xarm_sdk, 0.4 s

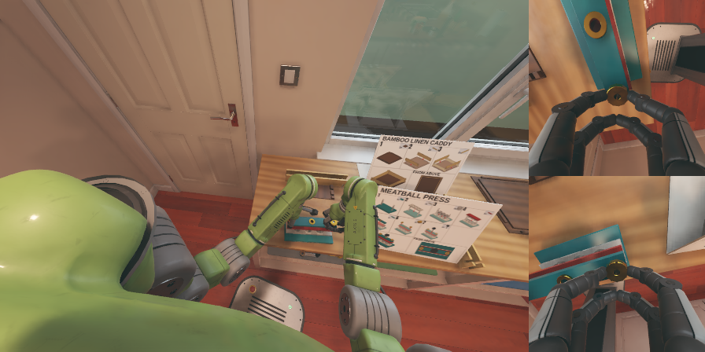R 450 -143 906, -7 0 -100, 3 -100 0, 24, tips 18 -19 146, 18 20 146, -18 5 140, -18 -5 141. L 415 43 906, 0 7 -100, -100 1 0, 23, tips 19 20 146, 18 -19 146, -18 -5 140, -18 5 140. Base. Camera 101 26 1618, 55 22 -81, 37 -93 0
right.set_servo_cartesian([449.8, -143.0, 906.4, -179.9, 3.9, 1.7])
right.set_gripper_position(159)
right.move_thumb(17.8, -19.5, 145.7)
right.move_index(18.4, 20.1, 145.9)
right.move_middle(-18.4, 4.9, 140.4)
right.move_ring(-18.4, -5.3, 140.6)
left.set_servo_cartesian([415.5, 43.3, 906.5, 180.0, 3.9, -90.3])
left.set_gripper_position(156)
left.move_thumb(18.6, 19.9, 145.6)
left.move_index(18.4, -19.3, 145.5)
left.move_middle(-18.4, -5.5, 140.1)
left.move_ring(-18.4, 4.8, 139.9)
base.move(0.0, 0.0, 0.0)

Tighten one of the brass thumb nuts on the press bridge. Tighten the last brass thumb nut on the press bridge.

right.set_servo_cartesian([454.6, -131.6, 907.0, -179.9, 4.1, -38.9])
right.set_gripper_position(59)
right.move_thumb(18.9, 8.0, 133.1)
right.move_index(18.4, -18.9, 126.0)
right.move_middle(-18.4, -16.9, 128.6)
right.move_ring(-18.4, 15.7, 128.7)
left.set_servo_cartesian([427.6, 38.4, 907.5, 179.8, 4.0, -131.3])
left.set_gripper_position(57)
left.move_thumb(18.6, -6.7, 132.8)
left.move_index(18.4, 16.6, 126.6)
left.move_middle(-18.4, 15.2, 129.2)
left.move_ring(-18.4, -15.7, 129.1)
base.move(0.1, -0.1, 0.0)
